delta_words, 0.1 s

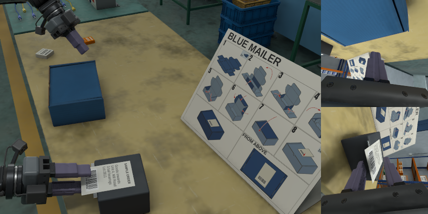R -166 555 475, 92 27 28, 27 -96 6, 41. L -245 483 947, 61 74 -29, 43 0 90, 0. Base. Camera 1489, 0 60 80, 100 0 0

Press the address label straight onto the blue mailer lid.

R left 1 down 1 near 1 tipaway 0 close 40 L right 0 open 1 B500500500
